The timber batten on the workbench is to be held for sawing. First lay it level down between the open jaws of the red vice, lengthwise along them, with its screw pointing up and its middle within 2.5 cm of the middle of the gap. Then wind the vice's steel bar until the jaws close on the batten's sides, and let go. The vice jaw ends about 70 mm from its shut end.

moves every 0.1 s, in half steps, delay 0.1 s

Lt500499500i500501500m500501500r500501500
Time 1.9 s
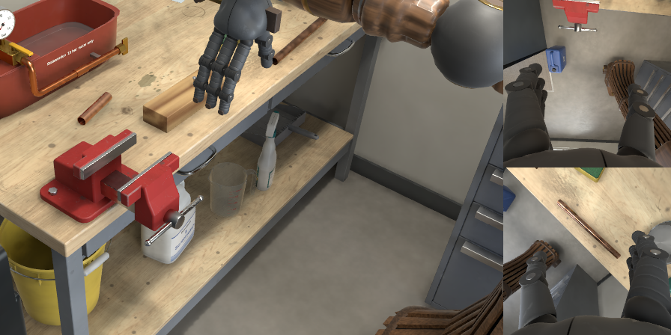C540 R570692677471595488473504596126t500425645i523574647m500574647r477574647e649671636 L514654481500600500556500583126t500576645i523426647m500426647r477426647e575597420

L495502507506494499500t500491500i500509500m500509500r500509500
L486508516517486498500t500488500i500512500m500512500r500512500
R500498500 L475518529532474497500t500489500i500511500m500511500r500511500
L465530546545464492500t500497501i500501500m500501500r500501500
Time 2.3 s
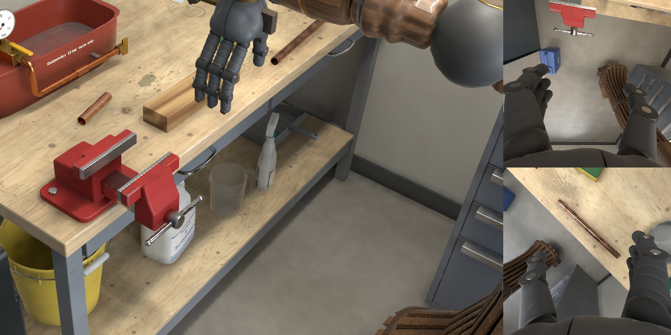C540 R570692677471595488473504596126t500425645i523574647m500574647r477574647e649671636 L512655484501600509550492586112t500566645i523436647m500436647r477436647e575597420

L459538555553460490500t500485503i500506502m500506502r500506502
L458542561557458488500t500500499i500502500m500502500r500502500e492578497
L459544567561456483500t500500498i500502499m500502499r500502499e498584501
L459544567561456483500t500499499i500500499m500500499r500500499
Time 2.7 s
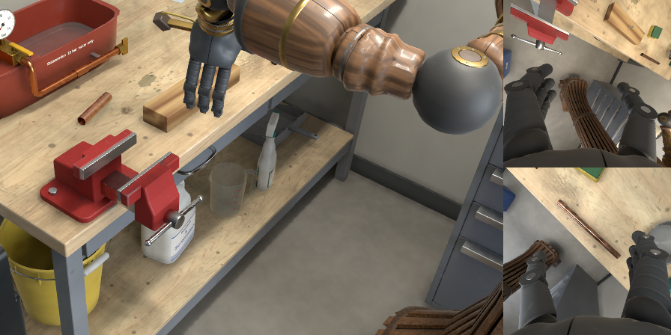C540 R569692677471595488473504596126t500425645i523574647m500574647r477574647e648671636 L504663497501588548520453586101t500560647i523441648m500441648r477441648e573612419

L460544571560458482500t500481501i500509501m500509501r500509501
L459544569560458482500t500494500i500503500m500503500r500503500
L459542569561456479500t500505498i500498499m500498499r500498499
L460540566560456477500t500511498
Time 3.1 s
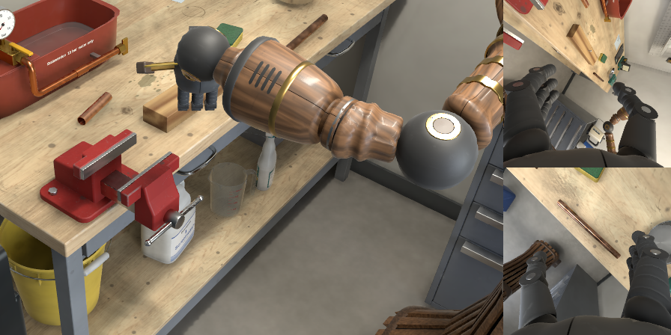C540 R569692677471595488473504596126t500425645i523574647m500574647r477574647e649671636 L495672513491558581486419556089t500552646i523445647m500445647r477445647e574636422

L460536566559456478500t500508499
L461532563557454479500i500498500m500498500r500498500
L460530562556454477500
L459528560557454475500
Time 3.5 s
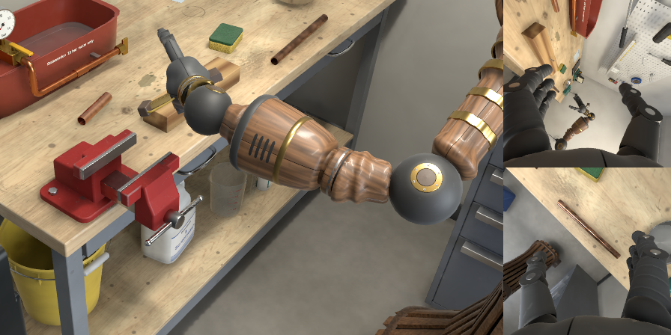C540 R569692677471595488473504596126t500425645i523574647m500574647r477574647e648671636 L485679527468522592459409508103t500561645i523440646m500440646r477440646e579661432

L457526556556452473500
L458524554552452470500
L460520553549452469500
L463520549548452468500
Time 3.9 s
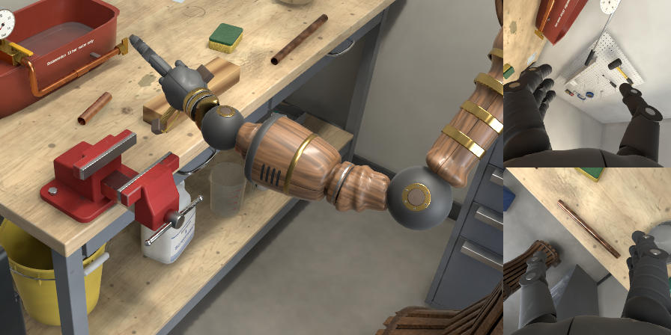C540 R569692677471595488473504596126t500425645i523574647m500574647r477574647e648671636 L475684540439496579448427456104t500562645i523440647m500440647r477440647e586682451

L467518545546456467500
L475516538540460470500
L478514534536464470500
L479518538538462464500
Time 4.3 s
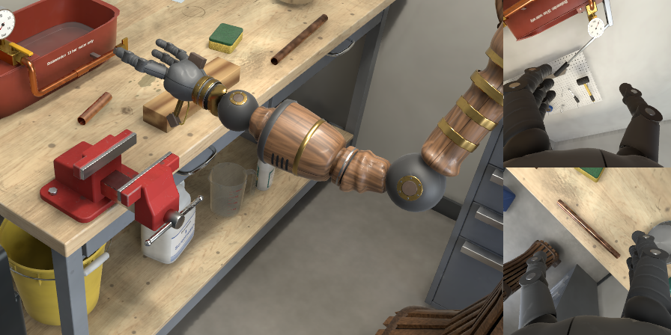C540 R569692677471595488473504596126t500425645i523574647m500574647r477574647e648671636 L468688549416491553454461421104t500562645i523440647m500440647r477440647e591693473

L483522545541458458500
L490526553541458453500
L498522556540460452500
L507522555541460449500
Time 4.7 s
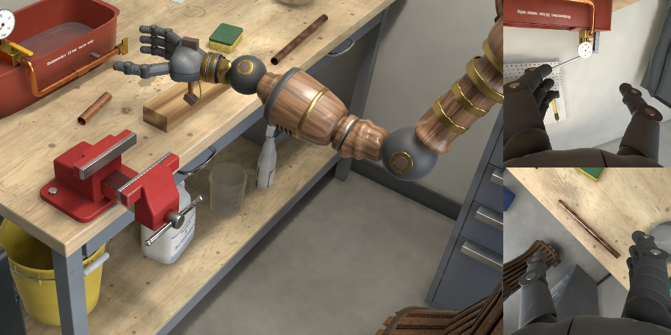C540 R569692677471595488473504596126t500425645i523574647m500574647r477574647e648671636 L464694558404508525475500403104t500562645i523440647m500440647r477440647e593695496

L515524558542462446500
L526524561539464445500
L534526564538466444500
L544528565537466442500
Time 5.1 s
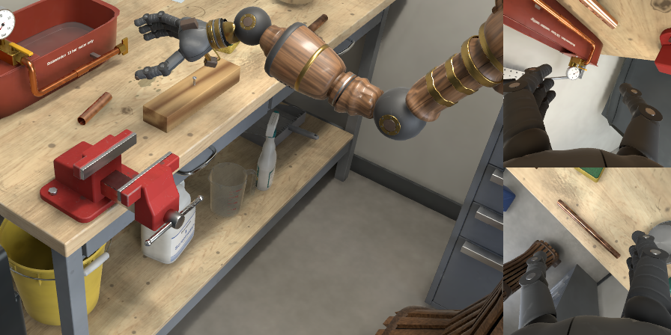C540 R569692677471595488473504596126t500425645i523574647m500574647r477574647e648671636 L468700571410542506510534406104t500562645i523440647m500440647r477440647e591689517

L552530565535468438500
L561536565534470437500
L567540562533470438500
L566542556528472442500
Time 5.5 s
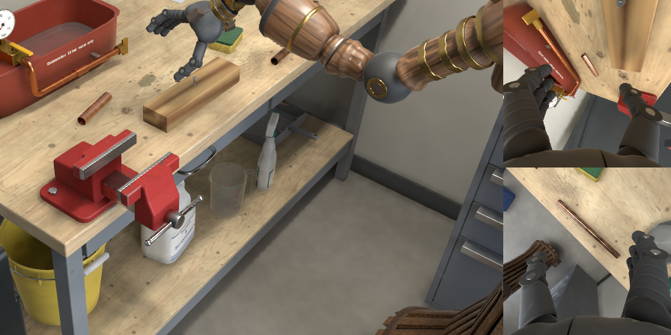C540 R569692677471595488473504596126t500425645i523574647m500574647r477574647e648671636 L481709586437577503549543425104t500562645i523440647m500440647r477440647e586679532

L562542549525476448500
L554538537519482458500
L541528526514486467500
L525518514509490479500
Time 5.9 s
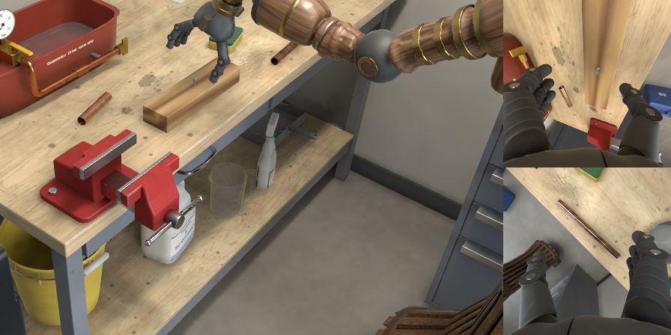C540 R569692677471595488473504596126t500425645i523574647m500574647r477574647e649671636 L494718596466594509574532442104t500562645i523440647m500440647r477440647e581672537

L512508505504496491500
hold
hold
hold
L496514497t500493500i500505500m500505500r500505500
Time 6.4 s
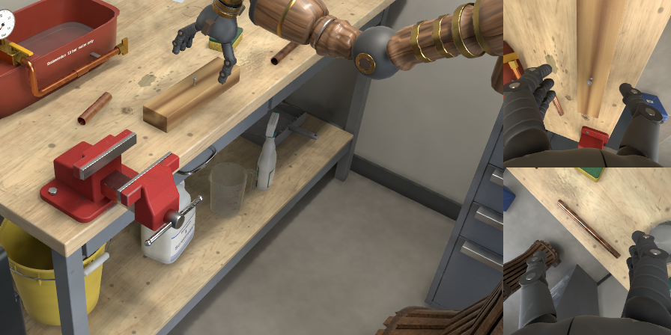C540 R569692677471595488473504596126t500425645i523574647m500574647r477574647e649671636 L497719597472595511578529445104t500562645i523440647m500440647r477440647e580670537

L495532496500498500500
L493548495t500495500i500505500m500505500r500505500
L493556495500498500500i500505500m500505500r500505500
L494554497i500505500m500505500r500505500
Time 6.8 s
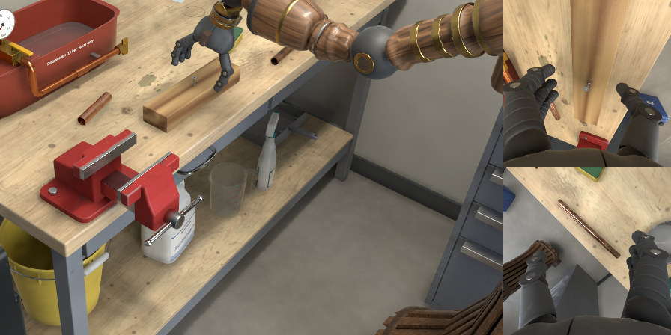C540 R569692677471595488473504596126t500425645i523574647m500574647r477574647e649671636 L496728597472596510579529446093t500556645i523445647m500445647r477445647e579670537

L497548499t500498500i500505500m500505500r500505500
L497536499t500497500i500505500m500505500r500505500
L499524498t500496500i500505500m500505500r500505500
L500512500t500496500i500505500m500505500r500505500
